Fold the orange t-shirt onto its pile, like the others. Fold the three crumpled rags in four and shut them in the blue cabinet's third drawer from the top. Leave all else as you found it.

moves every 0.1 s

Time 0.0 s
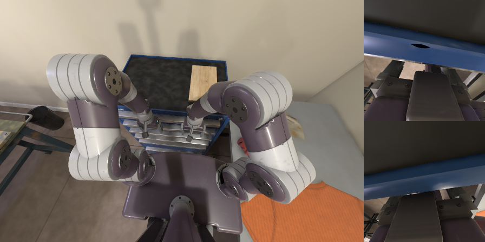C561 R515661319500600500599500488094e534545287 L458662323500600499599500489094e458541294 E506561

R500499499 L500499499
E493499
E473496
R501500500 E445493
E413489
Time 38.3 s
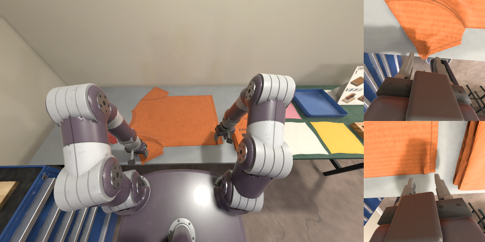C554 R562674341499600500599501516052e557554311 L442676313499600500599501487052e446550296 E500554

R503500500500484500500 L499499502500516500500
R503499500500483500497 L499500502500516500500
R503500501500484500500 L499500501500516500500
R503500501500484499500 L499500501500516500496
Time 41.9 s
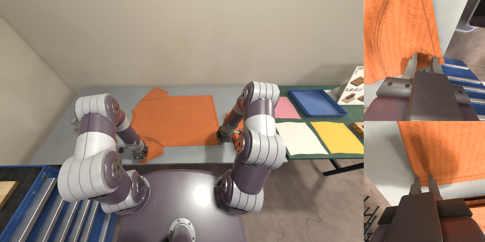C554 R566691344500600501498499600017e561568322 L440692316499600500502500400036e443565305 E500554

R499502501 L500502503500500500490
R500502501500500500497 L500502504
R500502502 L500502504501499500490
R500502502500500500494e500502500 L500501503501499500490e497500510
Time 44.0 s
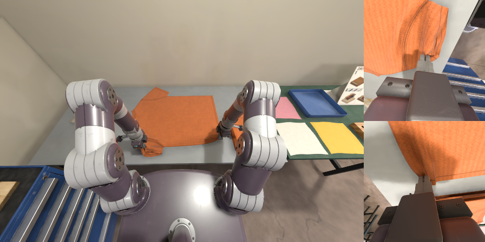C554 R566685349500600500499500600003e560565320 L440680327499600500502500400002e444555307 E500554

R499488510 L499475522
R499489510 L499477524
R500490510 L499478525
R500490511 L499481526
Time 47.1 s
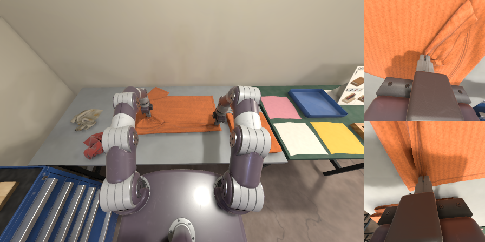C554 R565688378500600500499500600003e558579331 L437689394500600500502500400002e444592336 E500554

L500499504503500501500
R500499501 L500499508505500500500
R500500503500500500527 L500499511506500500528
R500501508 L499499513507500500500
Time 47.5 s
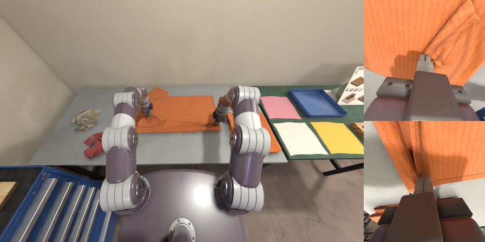C554 R565688379500600500499500600021e558580332 L437689397499600506502506400014e444592337 E500554

R500500512 L500499516507500500500
R499500516502500500500 L500499519507500500500
R499499519504500500500 L500498522507500500500
R500499520505500500500 L499498523507500500500
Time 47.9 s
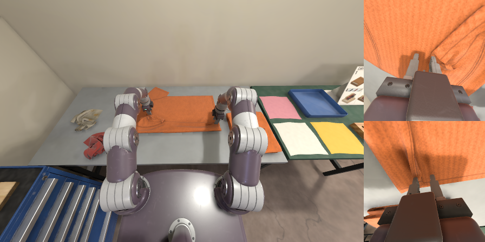C554 R565688386500600502499498600030e557584333 L437689406499599516502516401030e444595337 E500554

R500498519505500500500 L499497522507500500500
R500498515505500500500 L500497518506500500500
R500497510504500500500 L500495514506500500500
R500492505504500500500 L499490509506500500500
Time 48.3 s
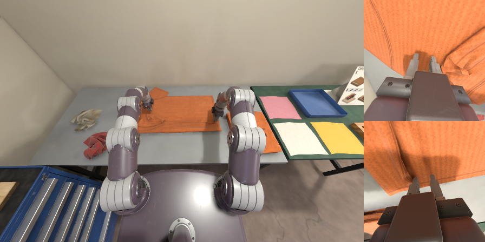C555 R565688392500600509499491600030e557586334 L437688414499597524502524403030e444599338 E500554

R499486503503500500500 L499484507506500500500
R499481501503500500500 L499479504506500500500
R500479502503500500500 L499478502505500500500
R500481501 L498479502504500501500
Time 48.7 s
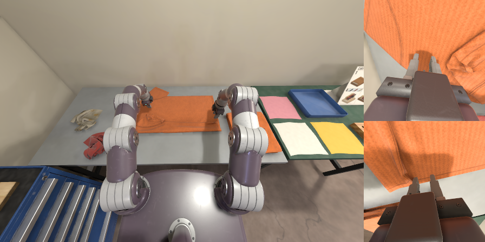C554 R565681394500599513499487599030e557580332 L436680417499595532502532405030e444592337 E500554

R500486500501500500500 L499484500503500500500
R500491500 L500491499
hold
R500499499
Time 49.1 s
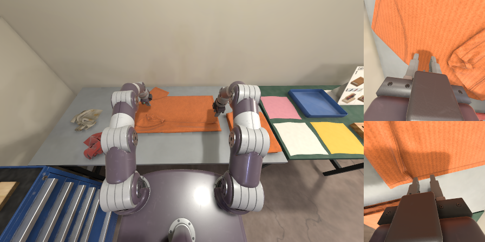C554 R565677394500599514499486599030e557578331 L436676417499594535502535406030e444589336 E500554

hold
L500499499
hold
R500499498
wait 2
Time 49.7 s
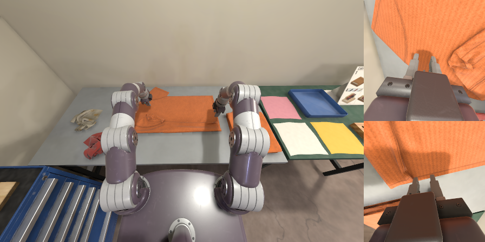C554 R565677394500599514499486599030e557578331 L436676417499594535502535406030e444589336 E500554

hold
R500498498
L500499498
R501499497 L500499497 B502500500
R501499496 L500499496 B503500500
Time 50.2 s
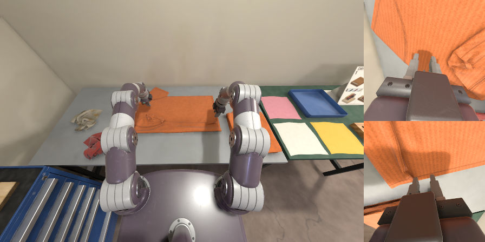C554 R565677393500599514499486599030e557577331 L436676417499594535502535406030e444589336 E500554

R501499496 L500499495 B504500500
R500499494 L501499494 B505501500
R500499492 L501498492 B506501500
R500499492 L501499492 B507501500
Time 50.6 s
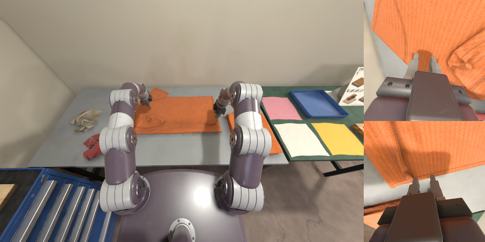C554 R565677391500599514499486599030e557576330 L436676414499594535502535406030e444587334 E500554

R501499491 L501499492 B508501500
R502500490 L501499491 B509501500
R502499490 L501499489 B509501500
R501499488 L501499488 B510501500
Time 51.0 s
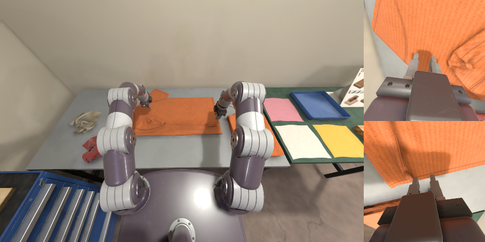C554 R566677387500599514499486599030e558574328 L437676410499594535502535406030e444583332 E500554

R501499487 L501499487 B511501500
R501498487 L501499487 B512501500
R501499487 L502500487 B513501500
R501499486 L502499486 B513501500
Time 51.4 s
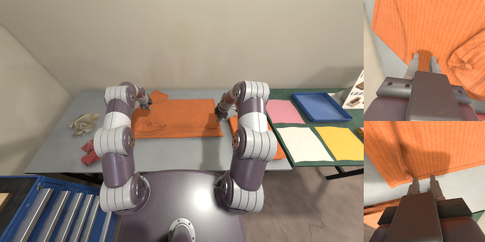C554 R566677382500599514499486599030e558571325 L437676406499594535502535406030e445579330 E500554

R502499484 L502499485 B514501500
R502499483 L501499484 B514502500
R502499483 L502499483 B515502500
R501499484 L501500484 B515502500
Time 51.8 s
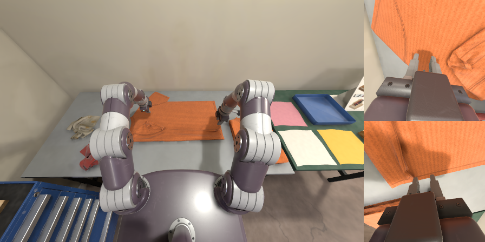C554 R567677375500599514499486599030e559568323 L438676399499594535502535406030e445575327 E500554

R502499483 L502500483 B516501500
R502499482 L502499483 B517502500
R502499482 L502499482 B517502500
R502499482 L502499482 B517502500
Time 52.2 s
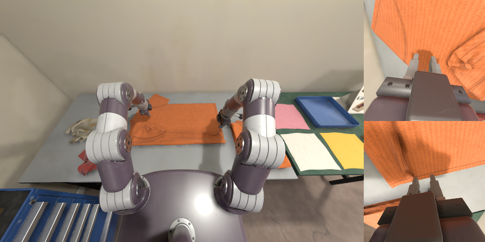C554 R568677368500599514499486599030e559565319 L439676392499594535502535406030e445571324 E500554

R502499481 L502499481 B517501500
R502499481 L502499481 B518502500
R502499481 L502500481 B518502500
R502499481 L502500482 B518502500
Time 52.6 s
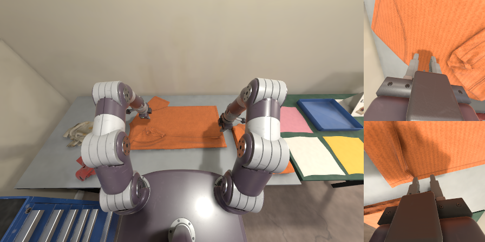C554 R568677361500599514499486599030e560562316 L440676384499594535502535406030e446568321 E500554

R502499481 L502500481 B517502500
R502499481 L502499481 B517502500
R502499481 L502499481 B517502500
R502499481 L502499482 B518502500
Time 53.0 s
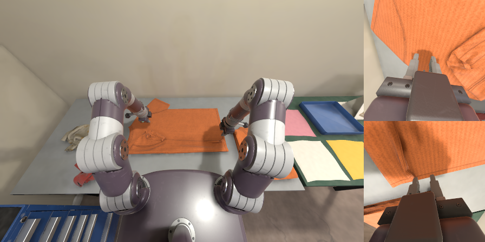C554 R569677353500599514499486599030e561559313 L441676377499594535502535406030e446565317 E500554

R502499482 L502499483 B517502500
R502499482 L501500482 B517501500
R502499482 L501500482 B517501500
R502499482 L502499482 B517502500
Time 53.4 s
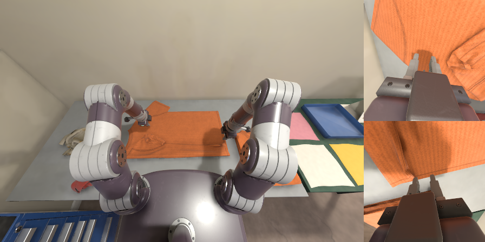C554 R570677346500599514499486599030e562557309 L441676370499594535502535406030e447563312 E500554

R502500483 L502499483 B516502500
R501499484 L501500484 B515502500
R501499483 L501500484 B514501500
R502499484 L502499485 B514501500
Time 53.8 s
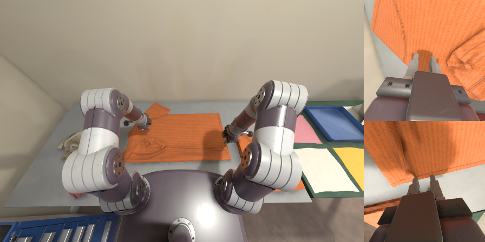C554 R571677339500599514499486599030e562556305 L442676363499594535502535406030e448563307 E500554

R502499486 L502499485 B513501500
R502500487 L501500486 B513502500
R501500486 L500500487 B512502500
R501499487 L501499488 B512501500
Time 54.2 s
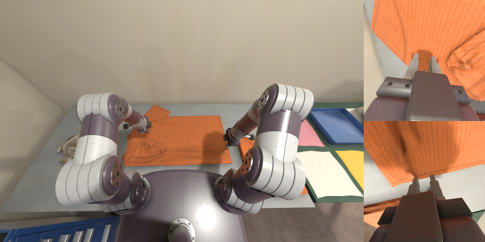C554 R572677334500599514499486599030e563556301 L443676358499594535502535406030e448562302 E500554

R501499488 L501499488 B510501500
R501500489 L501499489 B509501500
R501500489 L501499490 B509501500
R501499490 L501500491 B509501500
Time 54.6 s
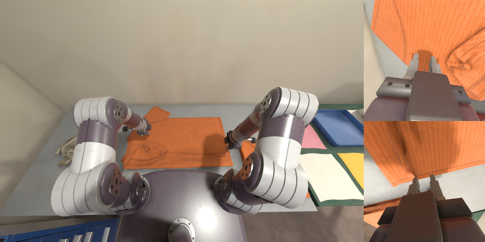C554 R572677330500599514499486599030e562556299 L443676355499594535502535406030e448562299 E500554

R501499492 L501500493 B507501500
R500499494 L500499494 B506501500
R500499493500501500500 L500499493 B505500500
R500499494 L500499494 B504500500
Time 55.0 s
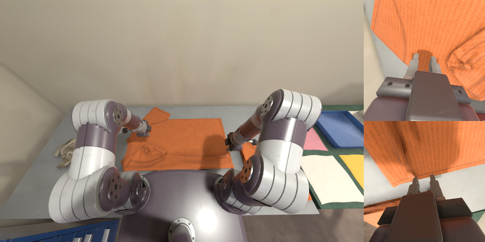C554 R572677327500599514499486599030e562555296 L444676352499594535502535406030e449562296 E500554

R501500496 B503500500
L500499497
R500499498 B501500500
hold
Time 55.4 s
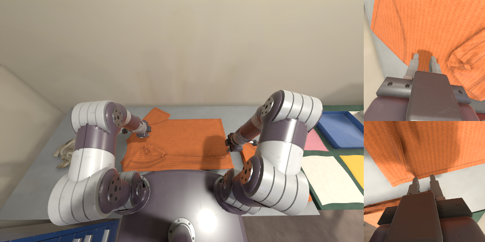C554 R572677327500599514499486599030e562555296 L444676351499594535502535406030e449562295 E500554

hold
hold
R500500508 L499500506499500500500
R500500518499500500500 L498500514498500500500
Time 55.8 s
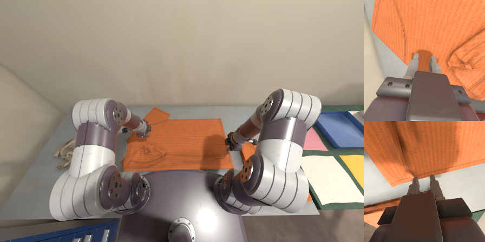C554 R572677329500599514499486599030e562555297 L443676353499594534502534406030e449562298 E500554

R500500530498500500500 L497500522496500500500
R500500538497500500500 L497500528494500500500
R499501542497500500500 L497502531494500500500
R499501542498499500500 L497502532494500500503
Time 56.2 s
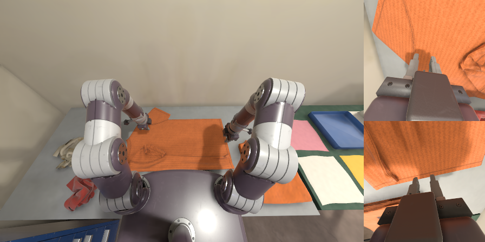C554 R572678344500600509499491600030e563557309 L442677364500597525502525403030e447560313 E500554

R499501541498499500500 L496501531495500500500
R500502540498500500500 L496500529495500500500
R500503539498500500500 L497502529494500500500
R500503539498500500500 L498503529494500500500
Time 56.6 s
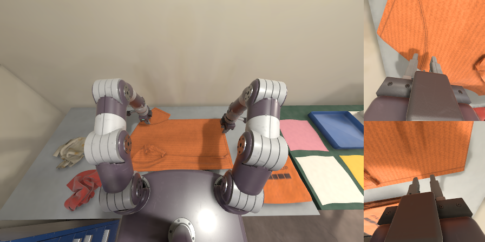C554 R572679362500600505499495600030e562564319 L441678377500599516502516401033e446566323 E500554

R499504538497500500500 L499504528495500500500
R500505537497500500500 L499504527495500500500
R500506537498500501500 L499506527494500500500
R499509536499500501500 L500509526494500500500
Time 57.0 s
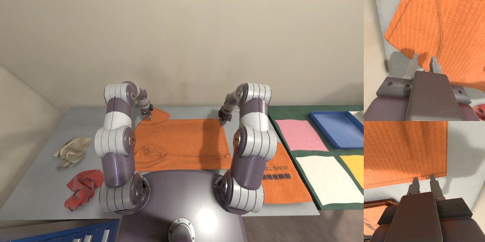C554 R572681378500600500499500600030e562574328 L440681389500600507502507400033e446576331 E500554

R499516531500500500500 L500517522494501500500
R499521525 L500523517494501499500
R500522513 L500524509
R500518503 L500520502
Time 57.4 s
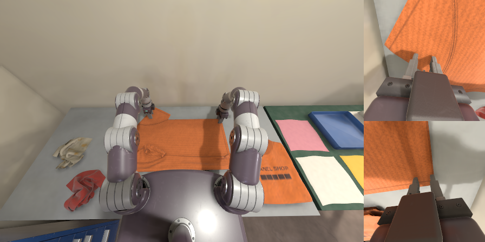C555 R572690386500600499499501600030e562587334 L440691395500600499501499400033e446592337 E500554

R500510499 L500511498
hold
hold
hold
L500500500
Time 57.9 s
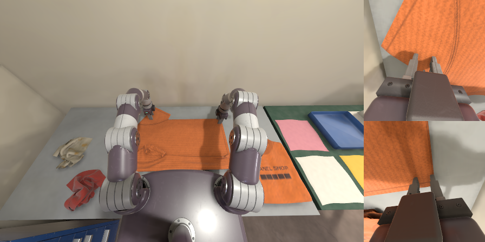C554 R572691387500600500499500600030e562589335 L441693395501600500501500400033e446595338 E500554

L500501500
L500501499
R500502498 L500501499
L500501499
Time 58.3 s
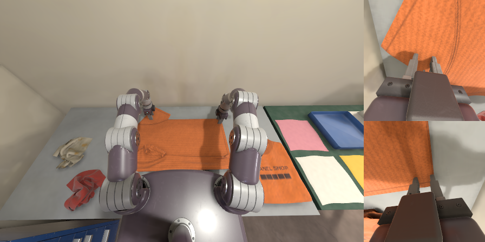C554 R572691387500600500499500600030e562589335 L440693395501600500501500400033e446595338 E500554

L500501499
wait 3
R499502497500500500492 L500501498500500500494
R499502496500500500490 L500501497500500500490
R500502496500500500496 L500501496
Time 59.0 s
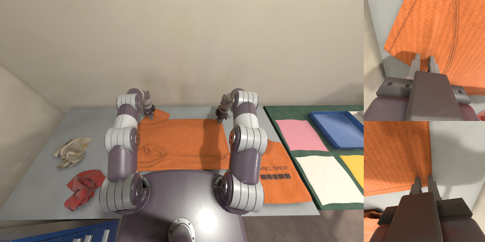C554 R572691387500600500499500600020e562588335 L440693395500600500501500400023e446595338 E500554

R500502496500500500492 L500501496500500500490
R500502495 L500501496500500500490
R500502495500500500497 L500501496500500500497
R500502495 L500501496
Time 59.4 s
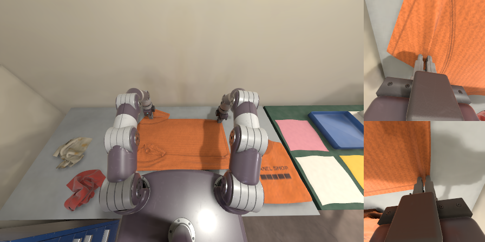C554 R572691386500600500499500600009e562587335 L440693394500600500501500400011e446594338 E500554

R500502495500500501497 L500501496500500500496
R500502494 L500501495
R500502495 L500501495
R500502495 L500501496
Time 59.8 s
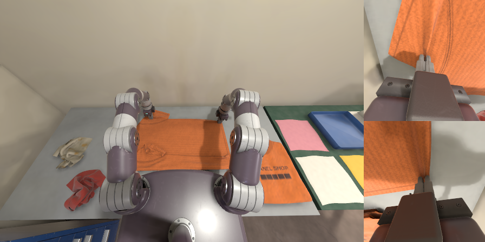C554 R572691385500600501499499600005e562587334 L440693392500600501501501400005e446592337 E500554

R500502495 L500501496
R500502495500500500490
hold
hold
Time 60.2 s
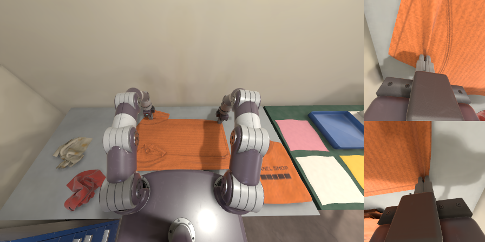C554 R572691384500600501499499600004e562586334 L440693392500600501501501400005e446592337 E500554

R499502497499500500500
hold
hold
R500498496 L501496495
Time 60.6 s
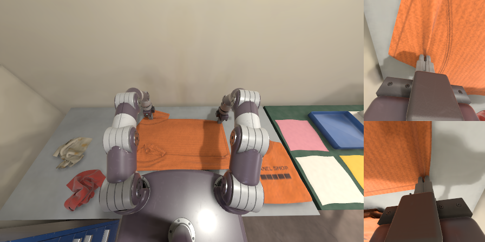C554 R572691384500600500499500600004e562586334 L440693392500600501501501400005e446592337 E500554

R500495494 L501489492
R500489492 L500481488
R500485491 L500475484
R500483489 L501472481
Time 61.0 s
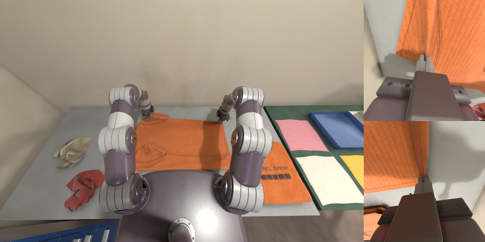C554 R572686381500600500499500600004e562582332 L441685386500600501501501400005e446583334 E500554

R500484488 L501473479
R501486487 L500475477
R501487486 L500477475
R500488485 L501479473
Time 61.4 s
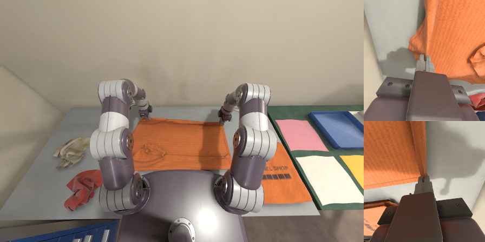C554 R572681375500600500499500600004e562575328 L441675377500600501501501400005e446570327 E500554

R500489484 L501481471
R500491483 L501484469
R500492482 L501487468
R500495482 L501494468
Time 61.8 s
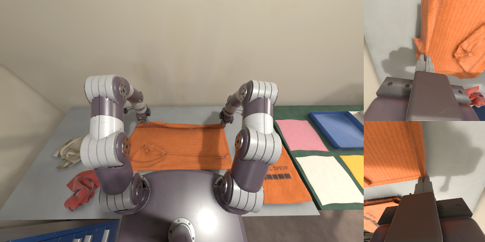C554 R572677369500600501499499600004e562569324 L442669364500600501501501400005e447560318 E500554

R501500483 L500501468
R501504484 L500509469
R500507483e501500498 L501515470e499498499
R500509484 L501519471499500501500
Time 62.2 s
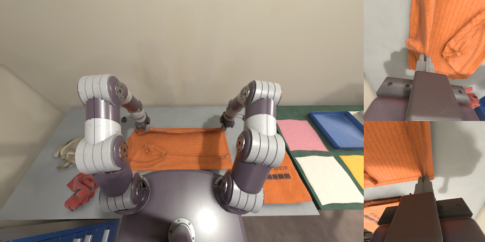C554 R573680362500600500499500600004e562567322 L442674352500600501501501400005e446557314 E500554

R501510485 L500519473
R501511485 L501521474
R500510485 L501521474
R500509485 L501520474
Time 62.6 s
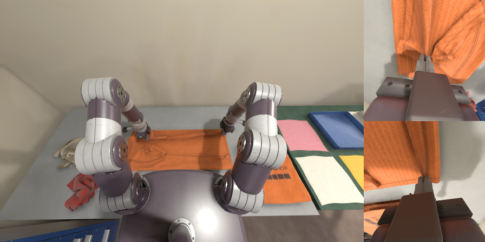C554 R573685356500600500499500600004e563568321 L442683341500600500501500400005e446560315 E500554

R500508486 L500517475
R500507489 L500513480
R500505492 L500508485
R500502495 L500504491
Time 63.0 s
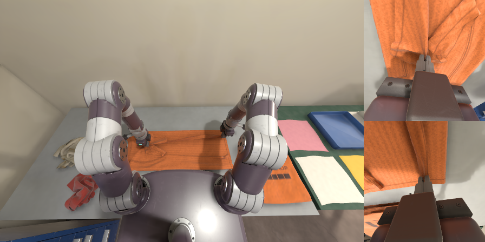C554 R573688352500600500499500600004e564569321 L443688334500600500501500400005e445563316 E500554

hold
hold
R500499499
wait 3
R499499500 L499500499
hold
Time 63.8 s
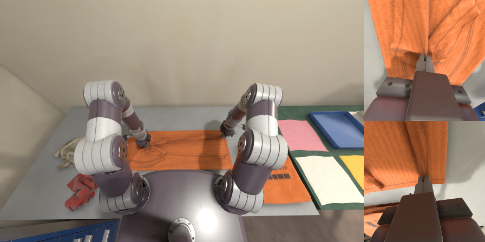C554 R573688352500600500499500600004e564569321 L442689333500600500501500400005e445563316 E500554

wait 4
L500499498
R500500497 L500499495
R500501494500500500517 L500499490500499500517
R500502489 L500500484
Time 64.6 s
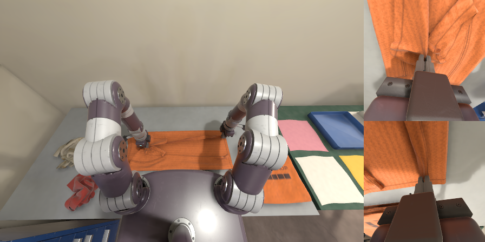C554 R573689351500600500499500600014e564569321 L442689331500600500502500400019e445563316 E500554

R500503483500500500516 L500500480500500500511
R500502478 L500499482
R500501475 L500498485e499498492
R500500473 L500498488e500497492
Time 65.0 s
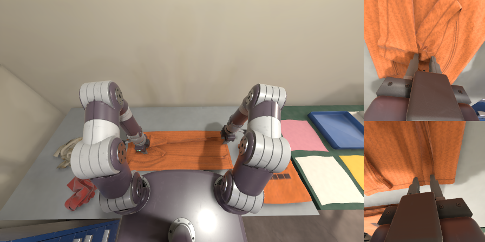C554 R573689343500600500499500600030e565568318 L443688324500600500502500400030e444561313 E500554

R500499475 L500497491e500497492
R500498482e503494496 L500495494e501496492
R500496489 L501493497e502494491
R500490494 L503489499e504491489
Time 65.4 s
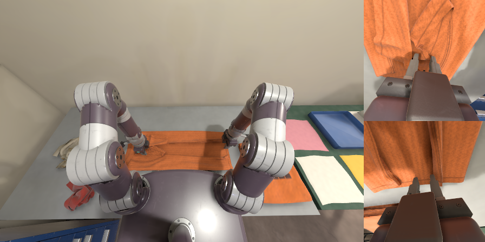C554 R573688335500600500499500600030e566565315 L443686322500600500502500400030e445559310 E500554

R500483496 L504485499e505488487
R500476497 L506481499e507485484
R500474498 L507479499
R500477498 L506481499
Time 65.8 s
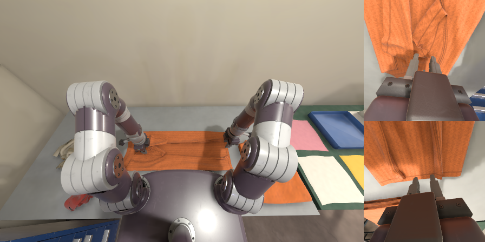C554 R573680334500600500499500600030e564558310 L445679322500600500502500400030e448554303 E500554

R500482499 L505486499
R500490500 L503492500
R500496500
hold
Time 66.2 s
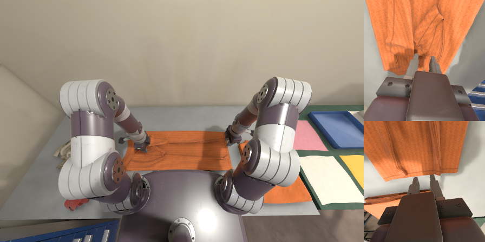C554 R573675334500600500499500600030e563554307 L446675322500600500502500400030e449551300 E500554

L499500499
hold
R499499499
R497499500 B499499499
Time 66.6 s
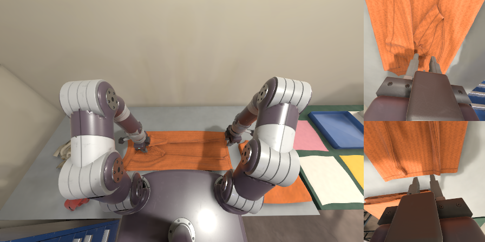C554 R573675334500600500499500600030e563554307 L446675322500600500502500400030e449551300 E500554

R496499501 B499497498
R495500502500499500500 B498496496
R493500504 B498495496
R491499504501499500500 B498495495
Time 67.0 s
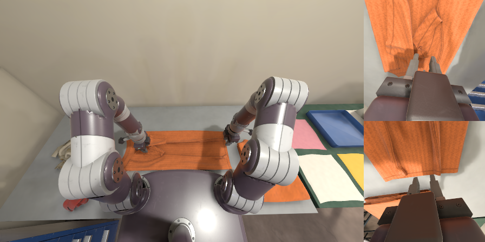C554 R571675336500600500498500600030e562555308 L446675322500600500502500400030e449551300 E500554

R490499505501499500500 B497494494
R488499506500498500500 B496493493
R487499506 B496492493
R486499506500498501500 B496491492
